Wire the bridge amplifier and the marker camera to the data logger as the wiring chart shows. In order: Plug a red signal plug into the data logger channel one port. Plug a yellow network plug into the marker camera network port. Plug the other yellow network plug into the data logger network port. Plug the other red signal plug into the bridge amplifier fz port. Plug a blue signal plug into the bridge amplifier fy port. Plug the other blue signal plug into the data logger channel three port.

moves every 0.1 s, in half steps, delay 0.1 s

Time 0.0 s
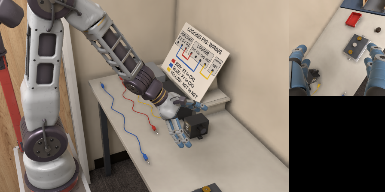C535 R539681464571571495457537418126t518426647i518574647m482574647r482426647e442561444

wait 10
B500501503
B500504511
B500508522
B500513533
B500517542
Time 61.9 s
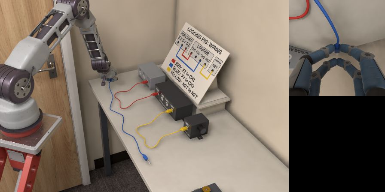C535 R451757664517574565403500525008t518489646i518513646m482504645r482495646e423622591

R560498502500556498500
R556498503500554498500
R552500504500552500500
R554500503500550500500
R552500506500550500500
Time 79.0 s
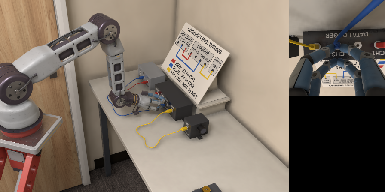C535 R520758601586534537460500592007t518490646i518513646m482505645r482496645e457641570

R513500504506500489500
R518500507
R520500508
R522498508
R526498509
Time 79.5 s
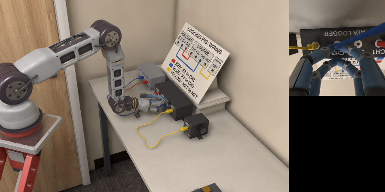C535 R521758602589525539460499592007t518490645i518513646m482505645r482496645e458647571

R529498511
R522500508
R522500508
R522500508
hold
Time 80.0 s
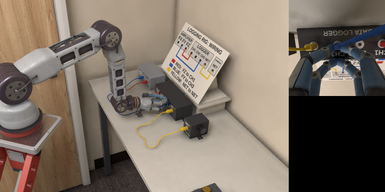C535 R523758603588526539460499592007t518491645i518513645m482505645r482496645e458647571

hold
R513498505
R506498501
R500500498
R495500497
R495500497500502498500
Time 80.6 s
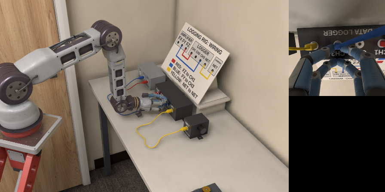C535 R523758602589525539460499592007t518490645i518514646m482505645r482496645e458647571

R497500496
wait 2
R500500498t500514494i500478491m500481490r500519490
Rt500501500i500499500m500499500r500501500
Rt500499500i500501500m500501500r500499500
hold
R502502500t500500499m500500499r500500499
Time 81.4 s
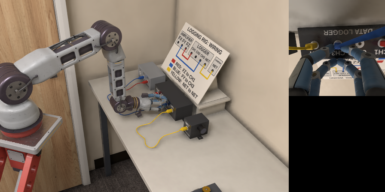C535 R523757602589524538461499592011t518489646i518516647m482507646r482494646e458647571

Rt500499499i500500499m500500499r500500499
Rt500495500i500503500m500504500r500496500
R500500500t500491501i500508500m500512501r500488501
Ri500508500r500488501
Ri500504500m500509501
Rt500499500i500499500
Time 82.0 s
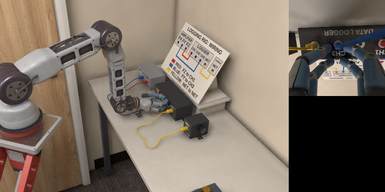C535 R523758602589524538461499592026t518481646i518523647m482516646r482484646e458647571

Rr500498500
R496484499i500497500
R487452495
R469432490497500507500t500496500i500502500m500504500r500496500
R451432490493500516500
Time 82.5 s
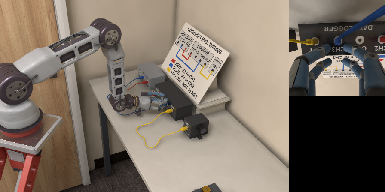C535 R522753602589524538461500592026t518480646i518521647m482520647r482480646e457643571

R433438489490498522500
R420448486486500531500t500496500i500505500m500505500r500495500
R411454483485500536500t500497500i500503500m500503500r500497500
R407456486483500538500t500495500i500506500m500506500r500494500
R407456486484500540500t500498500i500502500m500502500r500498500
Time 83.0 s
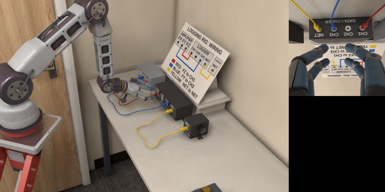C535 R503738598581547535460500592037t518474647i518526647m482526647r482474647e444613568

R405456486484500540500t500495500i500505500m500505500r500495500
R427466490486498531500t500493500i500507500m500507500r500493500
R465484497t500490500i500510500m500510500r500490500
Rt500491500i500510500m500510500r500490500
R500502500
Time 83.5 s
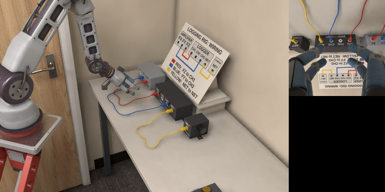C535 R483729595564571528459500591054t518465647i518535647m482535647r482465647e428591561

R500500500500500502500i500503500
R500500500m500501500r500499500
hold
hold
hold
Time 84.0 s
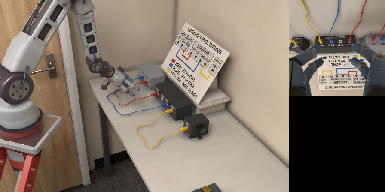C535 R483729595563572528459500591065t518459647i518541647m482541647r482459647e428591561

hold
hold
hold
hold
hold
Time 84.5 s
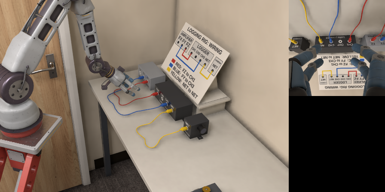C535 R483729595563572529459500591066t518459647i518541647m482541647r482459647e428591561

done
